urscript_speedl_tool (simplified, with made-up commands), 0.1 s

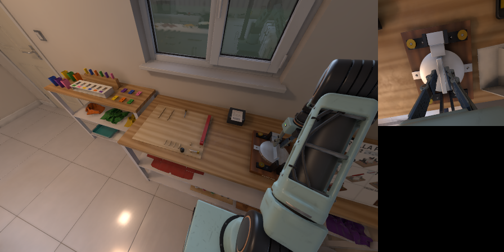R 526 620 406, 0 100 1, 96 1 -27, 25. Base. Camera 730, 0 75 66, 100 0 0

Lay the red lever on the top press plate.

speedl(in_tool([0.033, -0.072, -0.122, 0.00, 0.00, -1.87]), a=5)
rq_move(178)
set_base([0.000, 0.000, 0.00])
